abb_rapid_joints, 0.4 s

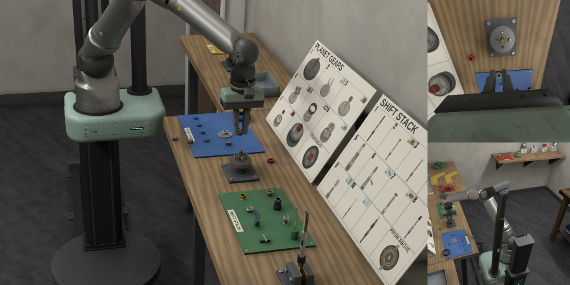R joints -29 34 16 85 -10 62 46, 486 367 96, 0 0 -100, 2 -100 0, 14. Torso joints 516. Base. Camera 2030 -78 865, -87 21 -45, 22 98 3
MoveAbsJ [-28.9,34.4,15.5,84.6,-9.9,62.2,45.6], vmax, fine, tool0;
g_MoveTo 14.1;
Set_torso [515.5];
Set_base [0.0,0.0,0.0];

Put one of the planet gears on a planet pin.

MoveAbsJ [-25.8,43.7,14.1,68.5,-10.4,68.9,39.0], vmax, fine, tool0;
g_MoveTo 0.0;
Set_base [0.1,-0.2,0.0];
